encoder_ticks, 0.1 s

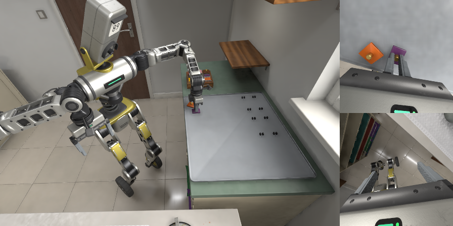R joints 130 65 -106 126 -64 97 -120, 319 -244 242, 0 0 -100, 0 -100 0, 110. L joints 88 76 -104 116 82 -76 93, 365 340 27, 0 0 -100, 79 -62 0, 13. Torso joints 412. Base. Camera 839 -335 753, -54 51 -67, 74 67 -8
3531,2784,847,3480,1320,3157,688,110,3049,2912,867,3365,2986,1182,3104,13,412,0,0,2048

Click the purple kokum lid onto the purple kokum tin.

3531,2784,847,3480,1320,3157,689,110,3092,2934,909,3382,3030,1110,3090,0,412,0,0,2048
